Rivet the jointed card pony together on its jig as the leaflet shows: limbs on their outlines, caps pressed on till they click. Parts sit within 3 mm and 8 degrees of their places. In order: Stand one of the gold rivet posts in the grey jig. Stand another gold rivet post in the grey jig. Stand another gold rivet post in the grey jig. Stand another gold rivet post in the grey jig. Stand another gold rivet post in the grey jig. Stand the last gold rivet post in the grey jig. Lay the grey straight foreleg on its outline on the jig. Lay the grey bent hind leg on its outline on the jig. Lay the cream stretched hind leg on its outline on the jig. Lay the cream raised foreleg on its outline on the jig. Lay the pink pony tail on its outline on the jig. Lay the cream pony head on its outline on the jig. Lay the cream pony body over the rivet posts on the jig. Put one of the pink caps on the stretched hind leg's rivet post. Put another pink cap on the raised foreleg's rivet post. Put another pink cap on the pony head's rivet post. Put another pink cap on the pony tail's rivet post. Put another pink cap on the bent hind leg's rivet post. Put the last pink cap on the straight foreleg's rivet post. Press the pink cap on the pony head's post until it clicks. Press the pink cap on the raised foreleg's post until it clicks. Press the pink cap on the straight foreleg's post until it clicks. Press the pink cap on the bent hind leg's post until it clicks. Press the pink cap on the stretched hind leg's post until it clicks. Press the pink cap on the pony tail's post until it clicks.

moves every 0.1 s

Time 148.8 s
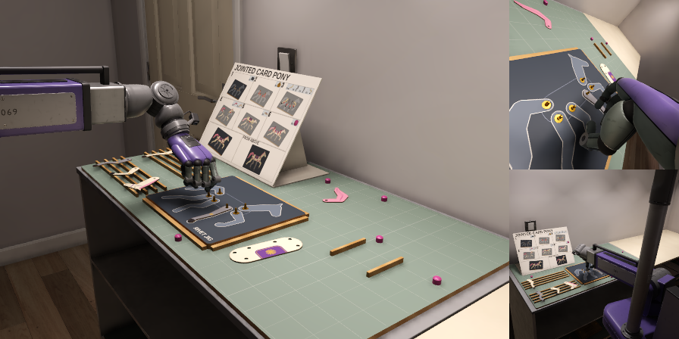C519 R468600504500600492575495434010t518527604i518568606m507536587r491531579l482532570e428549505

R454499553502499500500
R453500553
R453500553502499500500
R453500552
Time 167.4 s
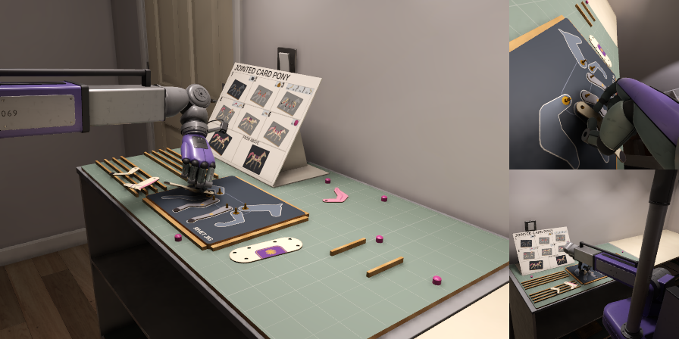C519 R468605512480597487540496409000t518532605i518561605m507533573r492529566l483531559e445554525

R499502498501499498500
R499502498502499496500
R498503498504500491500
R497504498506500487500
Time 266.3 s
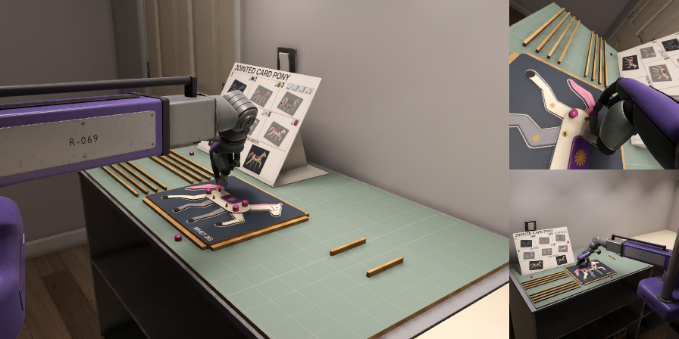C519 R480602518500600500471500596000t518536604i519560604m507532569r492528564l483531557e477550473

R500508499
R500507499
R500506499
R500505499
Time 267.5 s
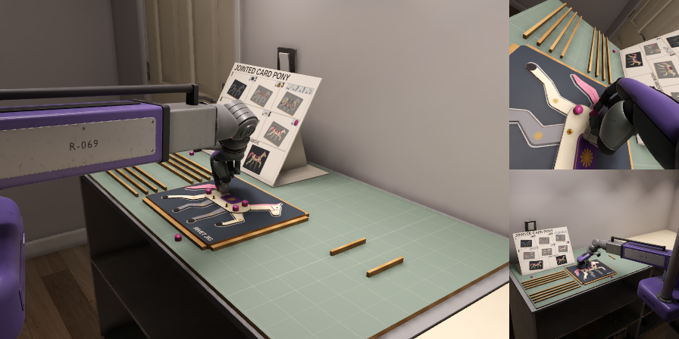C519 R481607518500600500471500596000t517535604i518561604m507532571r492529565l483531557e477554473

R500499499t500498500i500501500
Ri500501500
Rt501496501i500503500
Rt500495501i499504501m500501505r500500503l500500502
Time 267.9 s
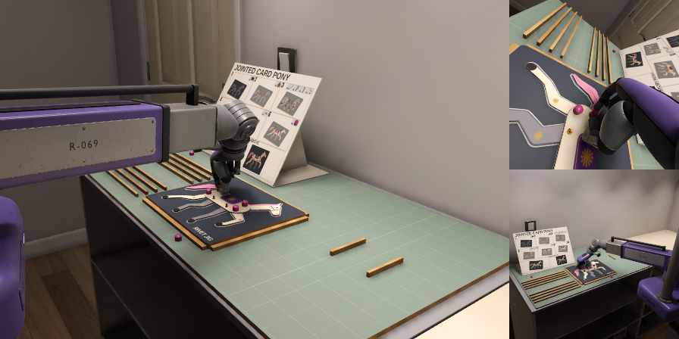C519 R481607518500600500471500596000t518533604i519563604m507532570r492528565l483531557e477554473

Rt500497500m500501510r499501506l500500505
Rm500502511l500501510
Rm499502508r499503507
R500496499m499502507r500502505l500500503
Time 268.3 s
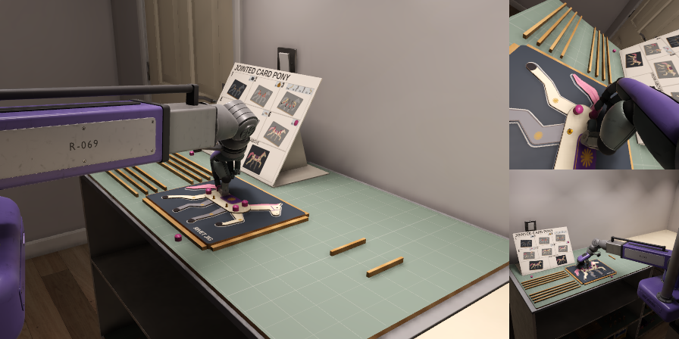C519 R481607518500600500471500596005t518530604i518566605m507534581r491530573l483531565e477554473

R500492499m500501503r500501503l500501502
R500486498m500501503r500501503l500501502
R500484498m500501502l500501505
R501487499500506500500m500501502l500501504
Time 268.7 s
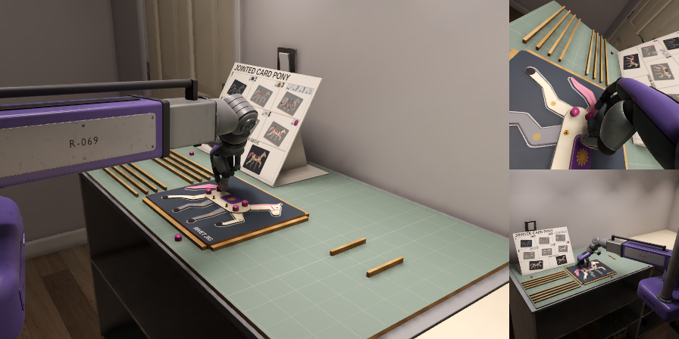C519 R481603518500600500471500596006t518530604i518566605m506535585r491531577l482532568e477551473

R504492501500514500500
R506495502500523500500
R507495502500528500500
R507495502500531499500
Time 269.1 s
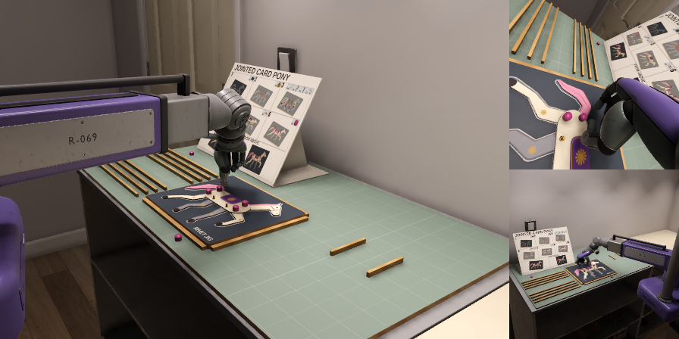C519 R483601519499600500495500600006t518530604i518566605m507536586r491532578l482532570e473549472

R508495502500532499500
R509496502500533499500
R508496503500532499500
R508497503500533499500
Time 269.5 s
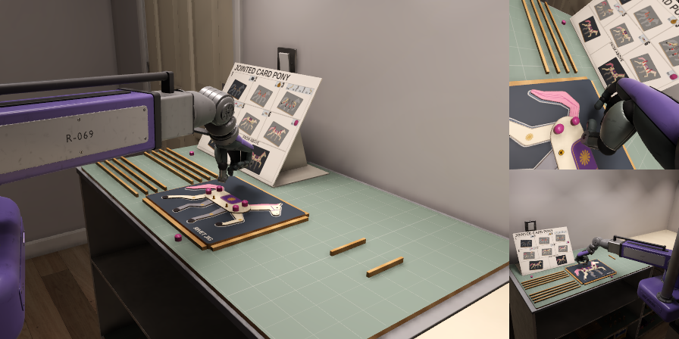C519 R486599520500600499536501593006t518530604i518566605m507536586r491532578l482532570e465547472

R508497503500533499500
R509498502501533499500
R508498502501533499500
R509498502500533499500
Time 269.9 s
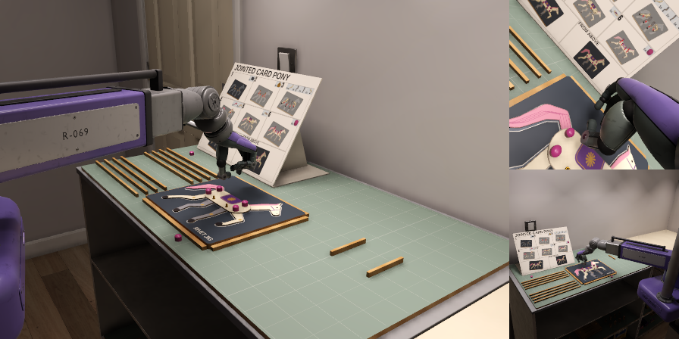C519 R489599521500600500571500570006t518530604i518566605m507536586r491532578l482532570e459547477

R508498503500533499500
R509499503499533499500
R508499503500533500500
R509499503500533500500
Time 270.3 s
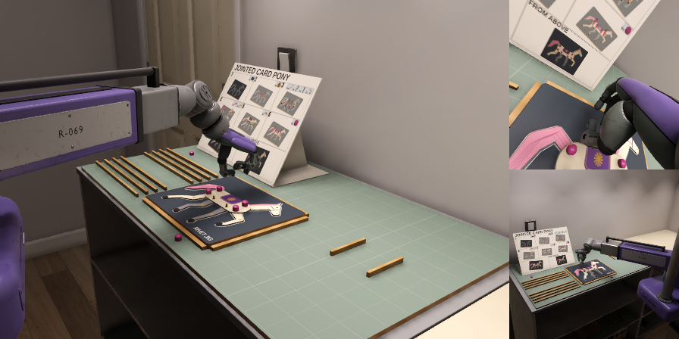C519 R492599523500600500594500535006t518530604i518566605m507536586r491532578l482532570e456547487

R509499503500533500500
R509499502499533499500
R509499502499533499500
R508499503499533500500
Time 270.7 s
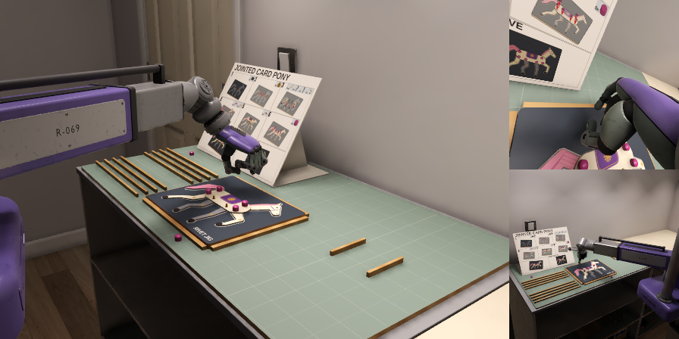C519 R495599524500600501600500493006t518530604i518566605m507536586r491532578l482532570e457547499

R509499503499533500500
R508499503499531500500
R508499502499529500500
R506499501500523500500
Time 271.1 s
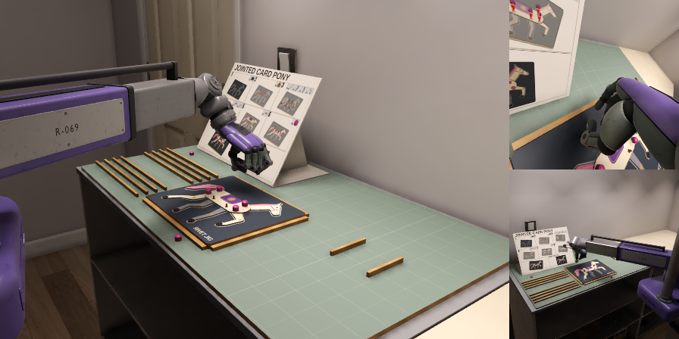C519 R499599526500600500589500454006t518530604i518566605m507536586r491532578l482532570e462547512

R505499501500518500500
R503499500500510500500
R501499499
hold
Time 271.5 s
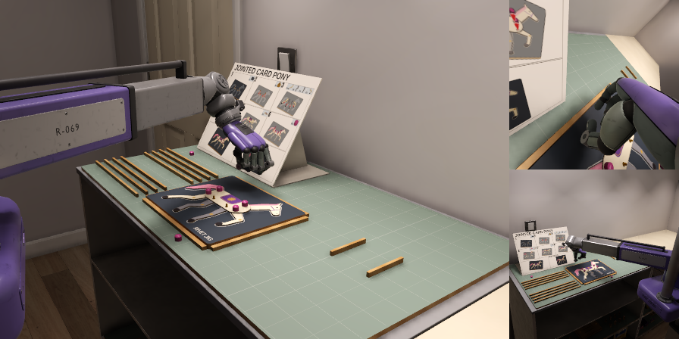C519 R500599526500600500580500440006t518530604i518566605m507536586r491532578l482532570e465547516

hold
hold
B500501500
B498507500
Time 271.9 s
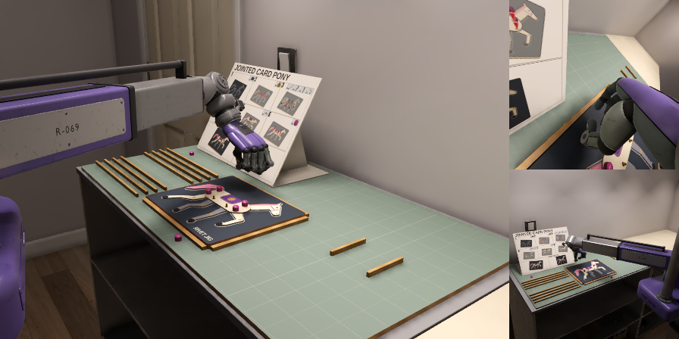C519 R500599526500600500580500440006t518530604i518566605m507536586r491532578l482532570e465547516

B495514500
B492522500
B490530500
B488537500
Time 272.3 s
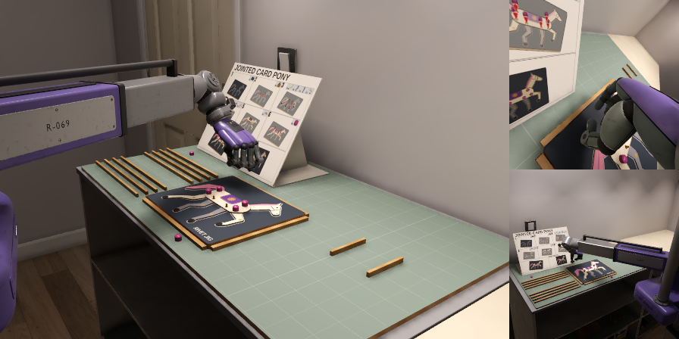C519 R493599534500600500580500440006t518530604i518566605m507536586r491532578l482532570e458547523

B486543501
B484549501
B482553501
B481556500
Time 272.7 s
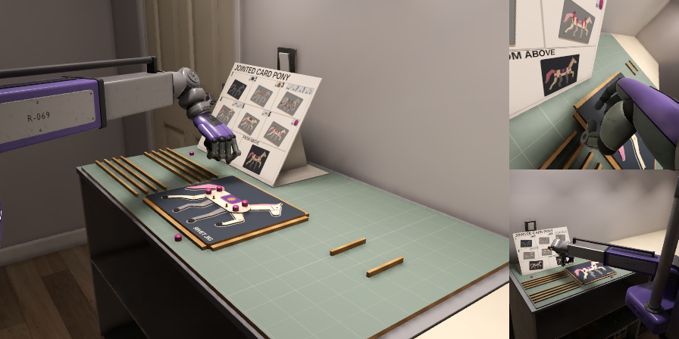C519 R477599550500600500580500441006t518530604i518566605m507536586r491532578l482532570e444547538

B480559500
B480561501
B480563501
B480561501
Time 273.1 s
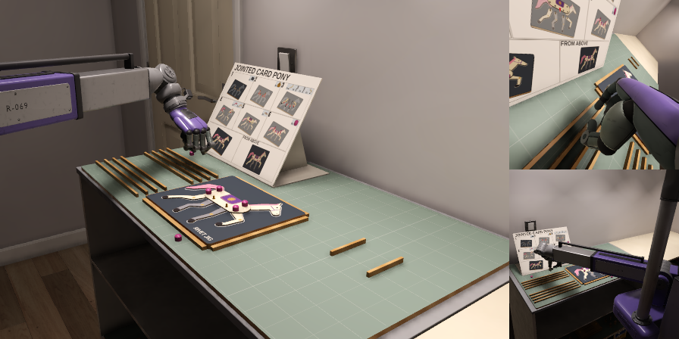C519 R459599569500600500581500441006t518530604i518566605m507536586r491532578l482532570e426547557

B480558501
B481556501
B483553500
B484548500
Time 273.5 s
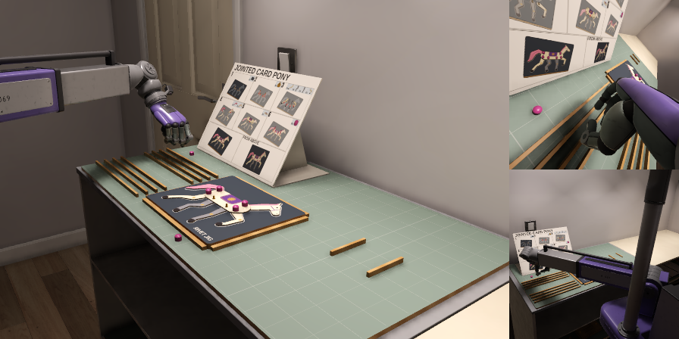C519 R443599587500600500581500441006t518530604i518566605m507536586r491532578l482532570e409547575

B486542500
B488536501
B491529501
B493521500
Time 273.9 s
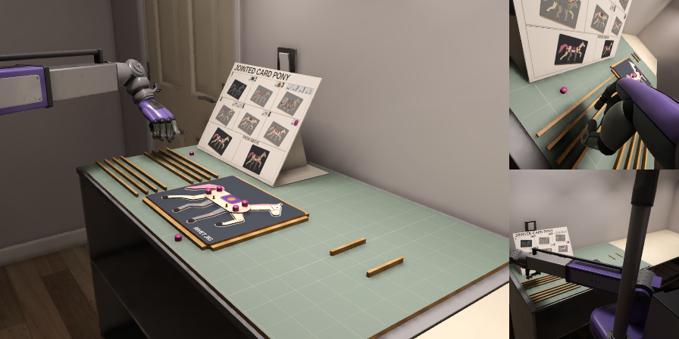C519 R432599597500600500581500441006t518530604i518566605m507536586r491532578l482532570e398547586

B495513500
hold
hold
hold
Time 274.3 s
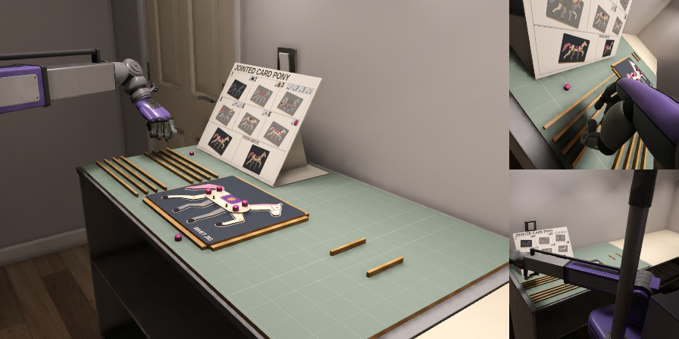C519 R431598599500600500581500441006t518530604i518566605m507536586r491532578l482532570e396547589

hold
hold
hold
R502499499
R511498502
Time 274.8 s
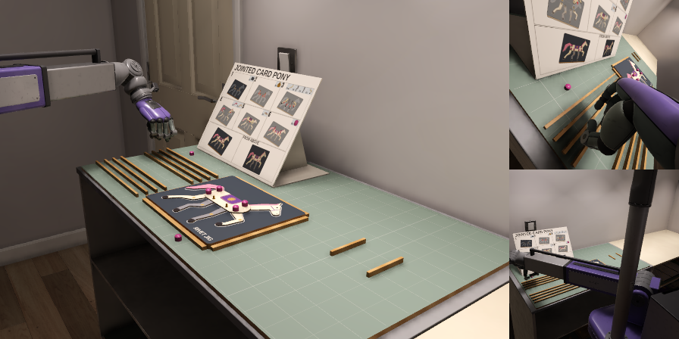C519 R431599599500600500581500441006t518530604i518566605m507536586r491532578l482532570e396547589

R523498505
R536500509500501500500
R544504511
R542510510
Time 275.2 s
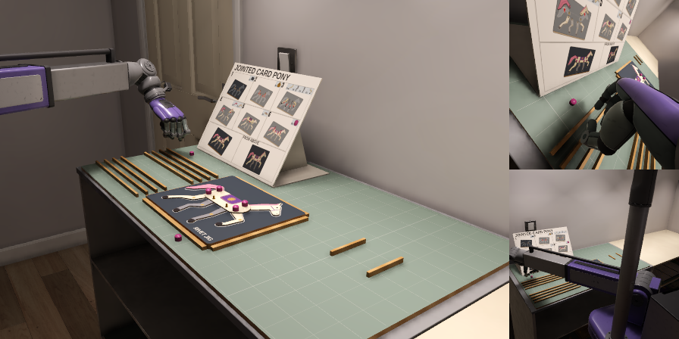C519 R443599602500600500580500440006t518530604i518566605m507536586r491532578l482532570e407548593

R531513507
R517509503
hold
hold
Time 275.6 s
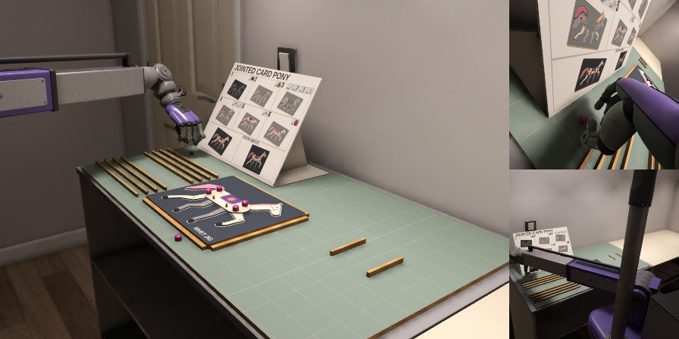C519 R451603604500600500580500440006t518530604i518566605m507536586r491532578l482532570e414551596

R499499498
hold
R499503498
R499510498
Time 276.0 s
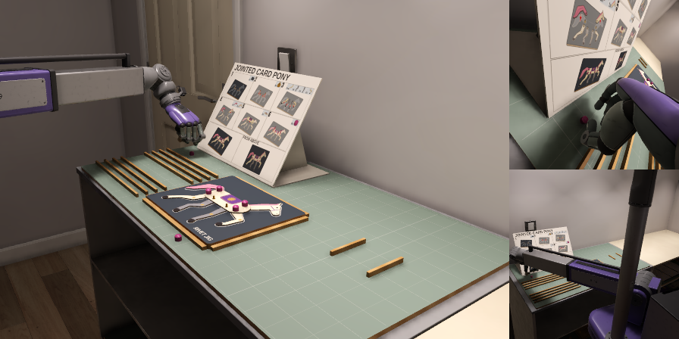C519 R451603604500600500580500440006t518530604i518566605m507536586r491532578l482532570e414551596

R499515498
R499517499
R500514499
R500511499
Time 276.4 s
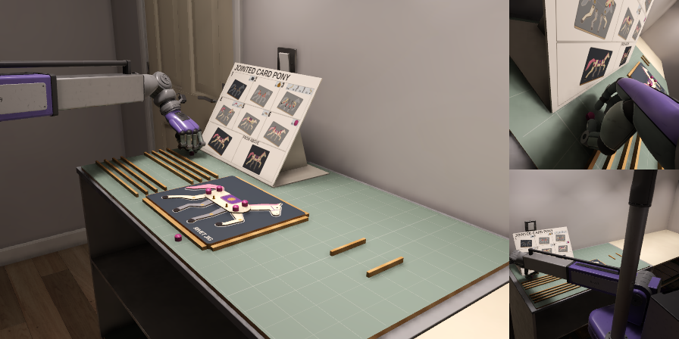C519 R451609604500600500580500440006t518530604i518566605m507536586r491532578l482532570e414557596

R500507499
hold
R499500499
Rt500502500i500498500
Rt500505500i501495499
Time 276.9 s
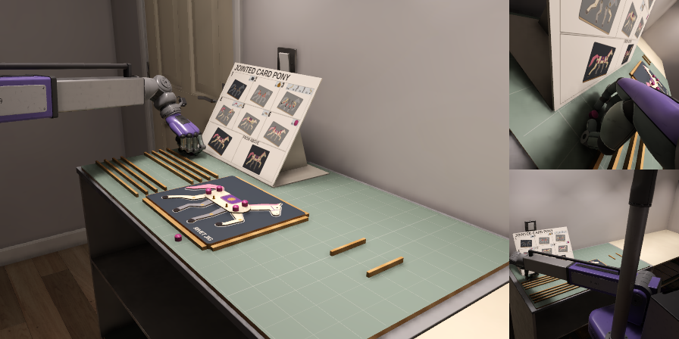C519 R451611604501600500580500440006t518530604i518566605m507536586r491532578l482532570e414558596

hold
Ri501495499
Rt500502500i500496500
Rt500499500i499500500
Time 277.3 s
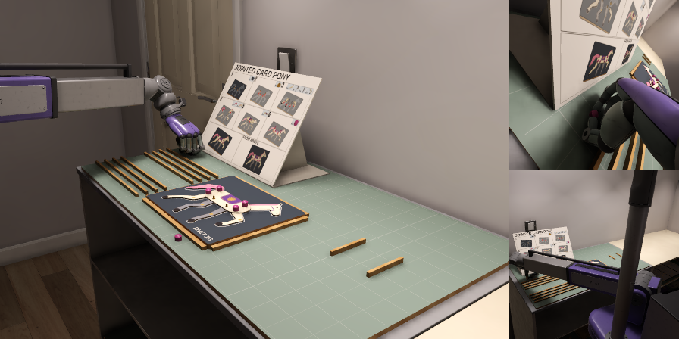C519 R451612604500600500580500440000t517534604i519561604m507536586r491532578l482532570e414559596

Rt500499499i500498499m500500499r500499498
Rt501502497i501496497m500498496r500499496l501499497
Ri501496498l501499496
R500497499t500505498i501496498m500498496r500499496l502499496
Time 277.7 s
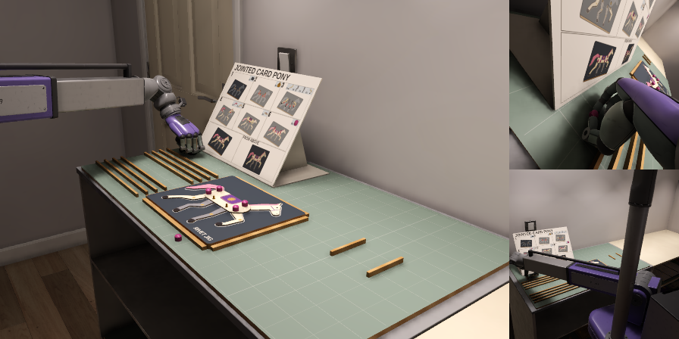C519 R451612604500600500580500440000t518534603i519559603m507534583r492531576l482531567e414559596

R500496499m500498496r500499496l502500496
Ri501495498m500499496r500499496l501500496
Rm500499496r500499496l501499496
Rm500499496r500499496l500499496
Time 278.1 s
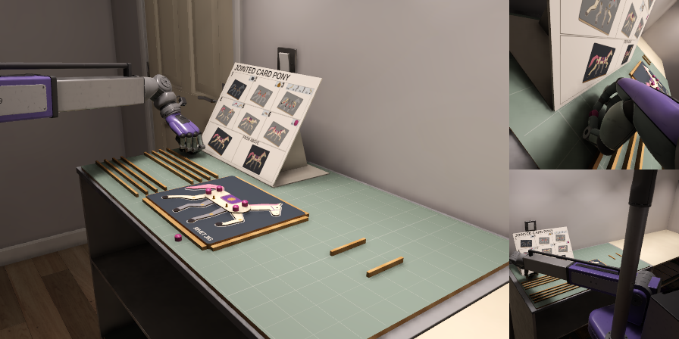C519 R451611604500600500580500440000t518536603i519560604m507533578r492530572l484531562e414558596

Rm500499496r500499496l500500497
Rm500499496r500499496l500500498
R500493498m500500496r500499496l500501498
R500484498
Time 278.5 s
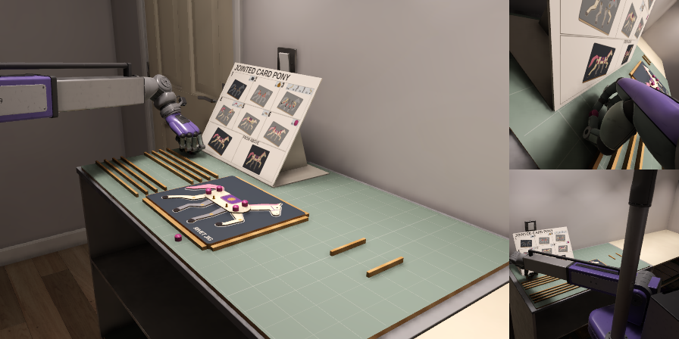C519 R451611604500600500580500440000t518536603i519560604m507532573r492528567l483531558e414558596

R501473492m500500497r500500497
R503465483500498500500
R508466466500496500500
R513479448500494500500m500501499r500501497
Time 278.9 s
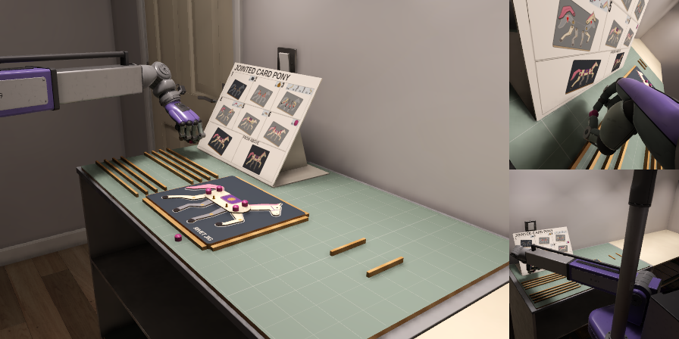C519 R452600599500600500582500442000t518536603i519560604m507532571r492528565l483531557e415548590

R516491435500493500500
R517498431500492500500
R517499431500492500500
R517500431500492500500
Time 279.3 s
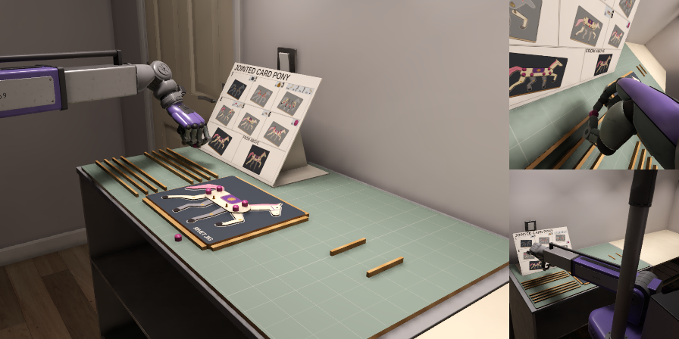C519 R459598574500600500587500451000t518536603i519560604m507533570r492529564l483531557e418546564

R517499431500492500500
R517499430500492500500
R517499430500492499500
R517499431500492499500
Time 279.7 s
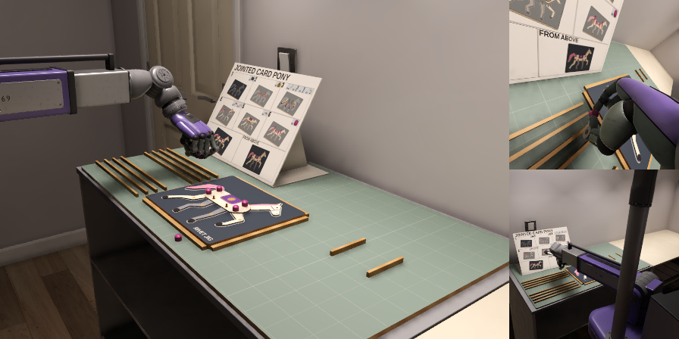C519 R465598549499600501592501460000t518536604i519560604m507533570r492529564l483531557e421546538

R517499431499492499500
R518499431499492500500
R517501433500492500500
R516504436500492500500
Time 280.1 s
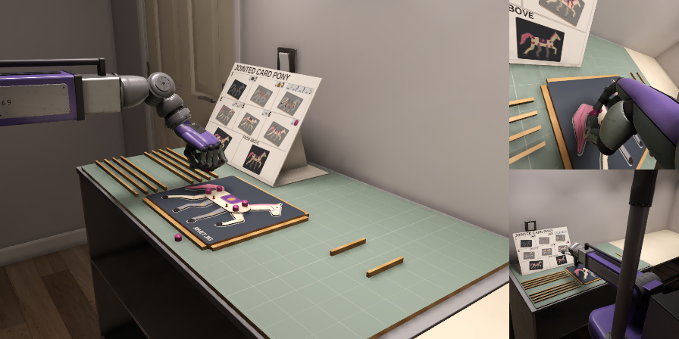C519 R472598524499600500596501471000t518536604i519560604m507533570r492529564l483531557e424546514

R513507445500494499500
R510508457500495499500
R506507472
R503504485
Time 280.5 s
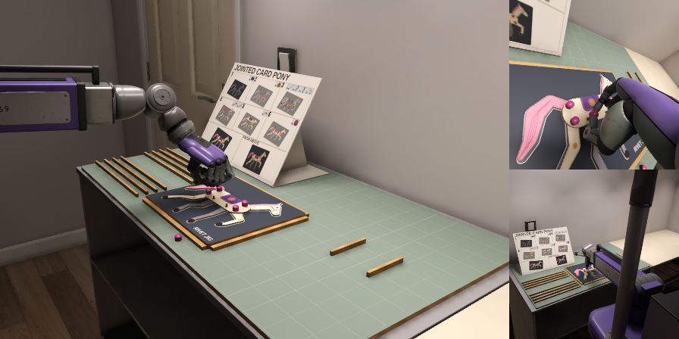C519 R477601507500600501597501478000t518536604i519560604m507533570r492529564l483531557e426549498

hold
hold
hold
hold
Rt501502499l501500500
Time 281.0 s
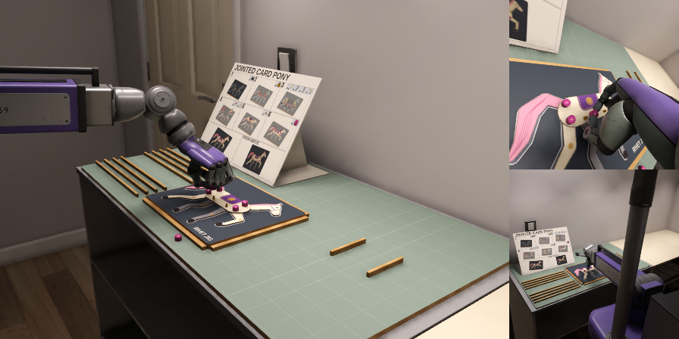C519 R477601505500600501597500478000t518536604i519560604m507533570r492529564l483531557e426549497

R500501500
R500505500499499500500
R500508500
R500509499
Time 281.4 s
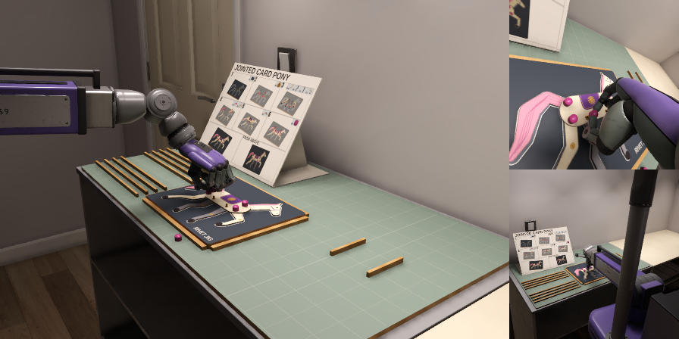C519 R477603506500600500598500478000t519535604i519560604m507533570r492529564l483531556e427550497

R500508499
R500507499
R500505500
hold
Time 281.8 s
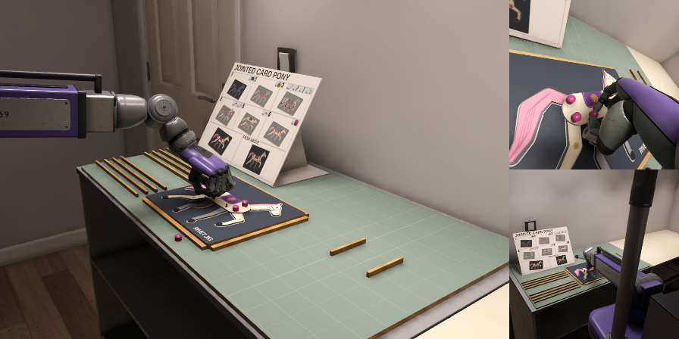C519 R477606506500600500598500478000t519535604i519560604m507533570r492529564l483531556e427553497

hold
hold
R500500499t500505497i501493496m500500501r499500499l500500502
R500501499t500506497i501492496m500500502r499500500
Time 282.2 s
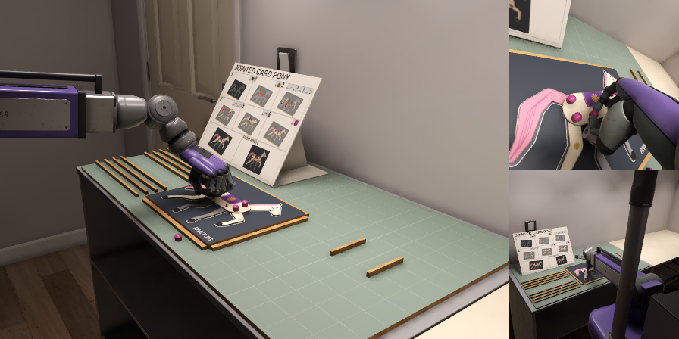C519 R477606506500600500598500478000t518535604i519559604m507533570r492529564l483531557e427553497

Rt500502499i500497499m500500501r500501500l500500501
Rt500499500i500501500m500500499r501500500l501500499
hold
Rt500499500i500501500r500500499
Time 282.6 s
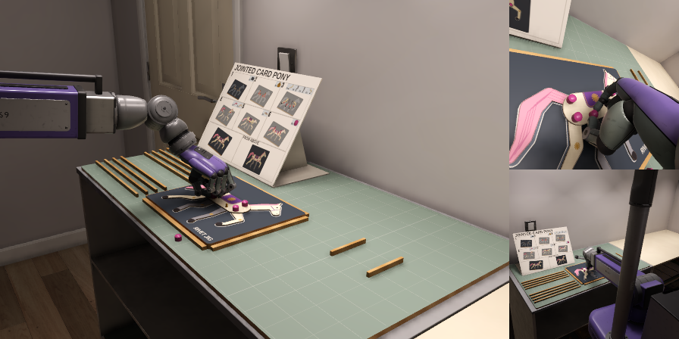C519 R477607506500600500598500478000t518534604i519561604m507533570r493529564l483531556e427553497

Rt500499500i500501500
Rt501496501i500503500
Rt500494501i499505501m500500505r499500503l500500502
Rt499496500i499504501m500501510r499501507l499500508
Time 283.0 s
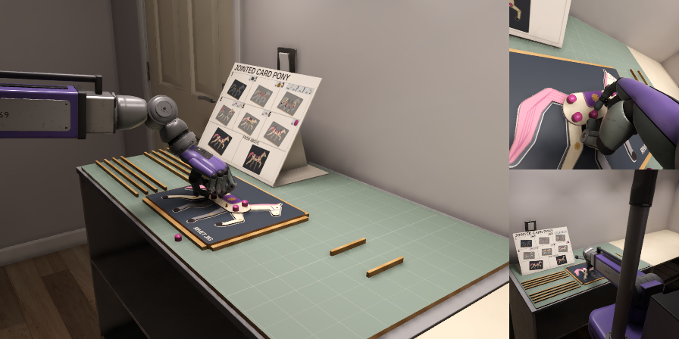C519 R477607506500600500598500478004t519529605i518565605m507533573r492529566l483531557e427553497

Rt499499499m500502511r499500505l500499509
R499499499m500503509r500500506l500500506
R499496499m499503507r500500505l500500505
R499492499m499501503r500501503l500500504
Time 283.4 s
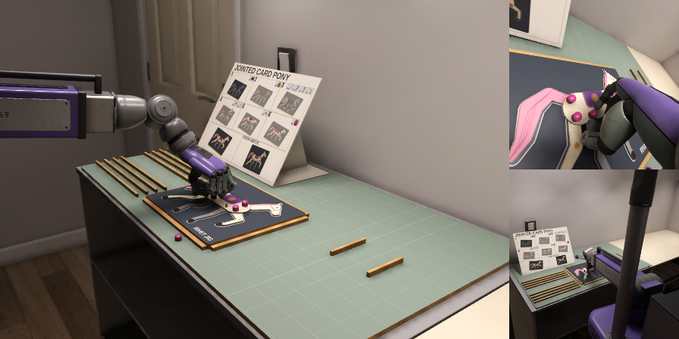C519 R477606506500600500598500478007t518529604i518566605m506536585r492530574l482531566e427553497

R500487499m500501503r500501503l500500504
R500484499r500501502l500501502
R500486495500494500500r499501502l500501502
R500490491500487500500l500501502
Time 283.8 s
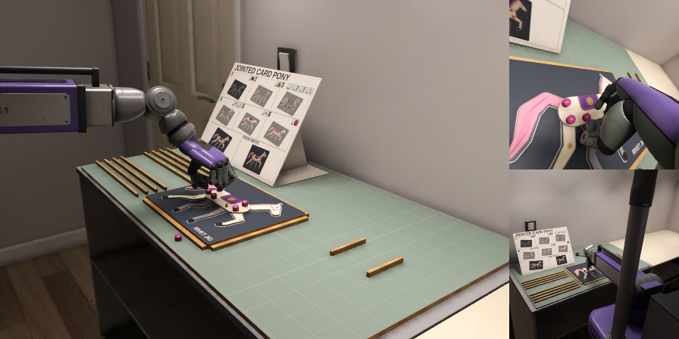C519 R477601505500600500598500482007t518529604i518566605m507536586r491531577l482531569e427549497

R500493486500479500500l500501502
R500493484501474500500
R500494481501470500500
R500495479501469500500
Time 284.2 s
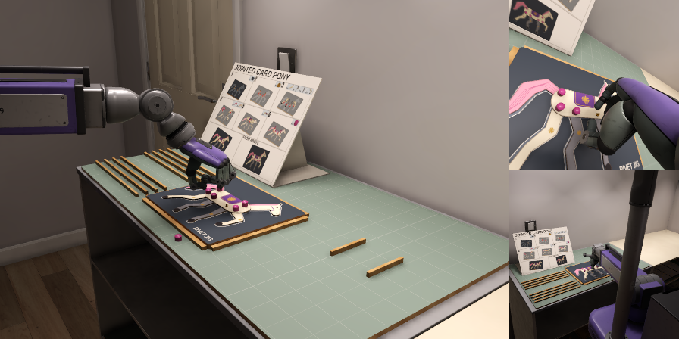C519 R477599499500600500599500516007t518529604i518566605m507536587r491531578l482532570e427547485

R500497478500468499500
R499498478500469499500
R498499478500468500500
R497500477500468501500
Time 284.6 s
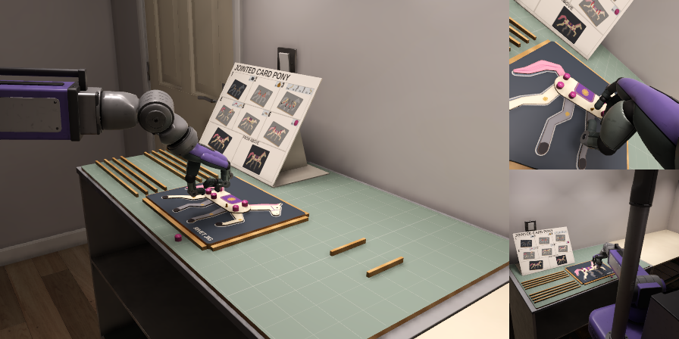C519 R477598491500600500584500554007t518529604i518566605m507536587r491531578l482532570e430547471

R496500477501468501500
R495500476501469500500
R493500477500468500500
R492500477500468500500
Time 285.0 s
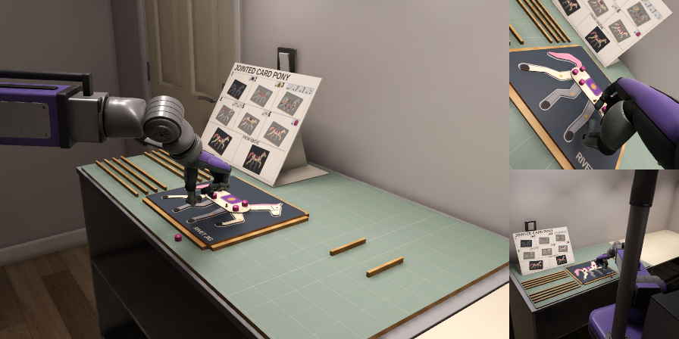C519 R475598483501600500556499583007t518529604i518566605m507536587r491531578l482532570e436547458

R491500478500468501500
R490501477500469501500
R489502477499469501500
R488504478499468501500
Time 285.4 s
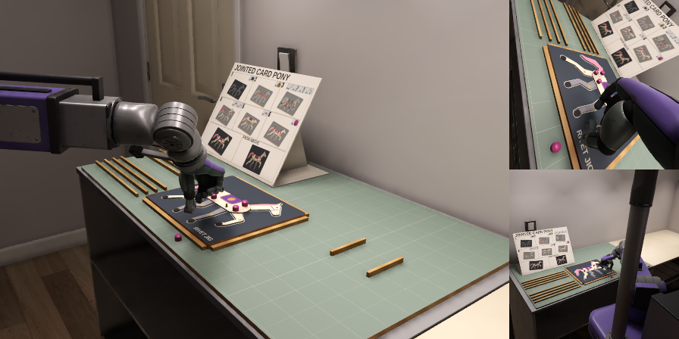C519 R471599475501600500519499598007t518529604i518566605m507536587r491531578l482532570e443547448

R487505478499468501500
R487506479499469501500
R487507480499470501500
R487508482499473502500
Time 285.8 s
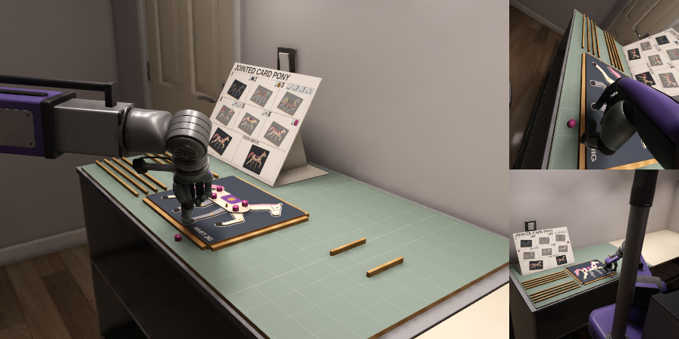C519 R467601467502600501479500598007t518529604i518566605m507536587r491531578l482532570e450549443

R489507485499478502500
R492505488499483501500
R495503493499490501500
hold
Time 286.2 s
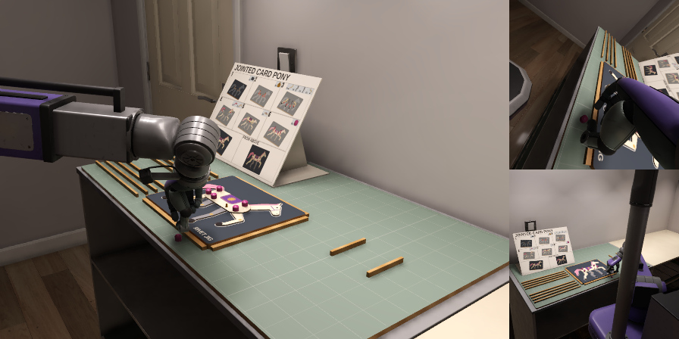C519 R464603463500600500461500592007t518529604i518566605m507536587r491531578l482532570e453551441

hold
hold
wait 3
R499500501
hold
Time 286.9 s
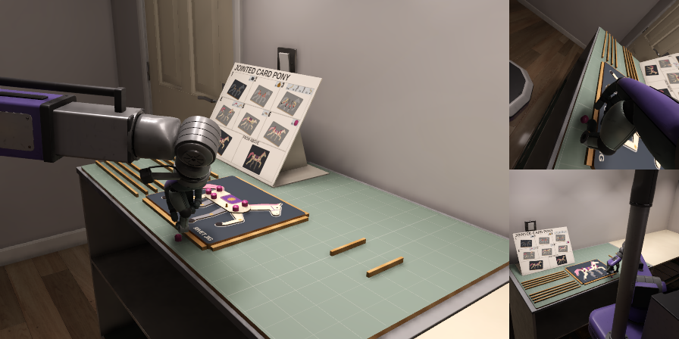C519 R464603464500600500461500592007t518529604i518566605m507536587r491531578l482532570e454551442

hold
hold
R500506500
R500514499
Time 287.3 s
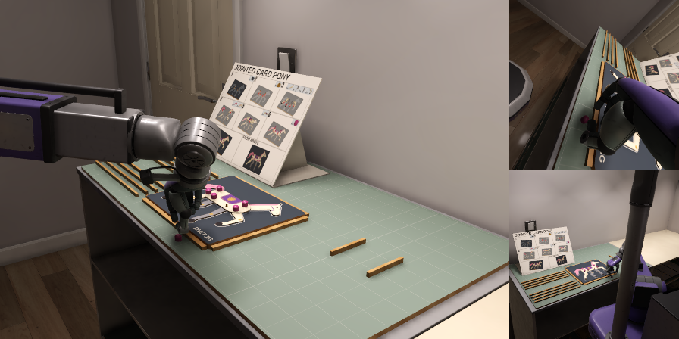C519 R464605464500600500461500592007t518529604i518566605m507536587r491531578l482532570e454551442

R500518499
R500516499
R500512500
R499509500
